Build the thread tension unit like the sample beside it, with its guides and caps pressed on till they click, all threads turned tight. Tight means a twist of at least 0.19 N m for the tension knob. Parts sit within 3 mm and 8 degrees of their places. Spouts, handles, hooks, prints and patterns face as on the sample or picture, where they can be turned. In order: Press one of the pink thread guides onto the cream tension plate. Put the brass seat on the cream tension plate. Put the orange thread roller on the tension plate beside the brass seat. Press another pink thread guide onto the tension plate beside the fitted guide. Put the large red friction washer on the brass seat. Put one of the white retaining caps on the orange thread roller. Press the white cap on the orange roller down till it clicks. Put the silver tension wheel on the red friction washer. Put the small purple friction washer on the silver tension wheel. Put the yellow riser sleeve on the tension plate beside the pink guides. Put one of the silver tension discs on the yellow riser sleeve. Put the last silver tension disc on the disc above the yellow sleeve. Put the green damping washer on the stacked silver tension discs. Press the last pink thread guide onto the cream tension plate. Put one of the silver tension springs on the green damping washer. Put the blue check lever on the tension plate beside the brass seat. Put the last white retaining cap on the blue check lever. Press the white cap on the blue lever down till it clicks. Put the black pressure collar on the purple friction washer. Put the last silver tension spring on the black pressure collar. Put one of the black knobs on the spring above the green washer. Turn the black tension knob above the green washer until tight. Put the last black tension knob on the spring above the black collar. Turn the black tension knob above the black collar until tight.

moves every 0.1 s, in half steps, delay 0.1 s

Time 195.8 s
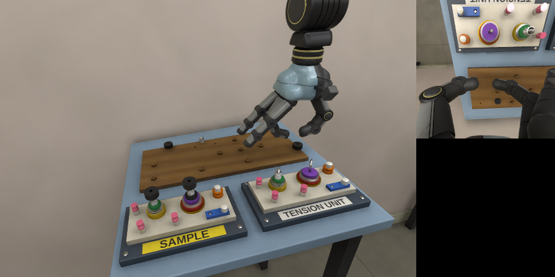C530 R548574373496600499401496490026t500474658i530625657m500523660r470625657e575416304

R446532590502554500500
R450530586502554500500
R455530578502548498500
R462528565502540498500
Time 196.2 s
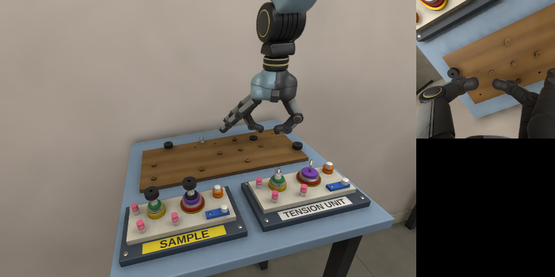C530 R537581392497600500405497529026t500474658i530624657m500523660r470625657e564426317

R472524546502530500500
R485518529504518500500
R493512515504508500500
R497506506502504500500
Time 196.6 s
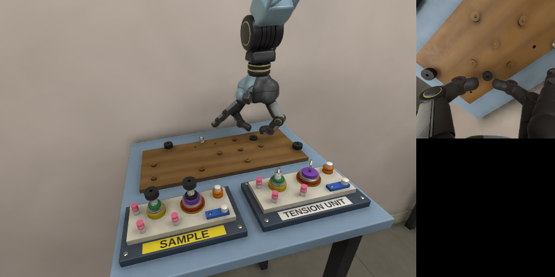C530 R531586402498600501414498551026t500474658i530624657m500523660r470625657e556434324

hold
hold
hold
hold
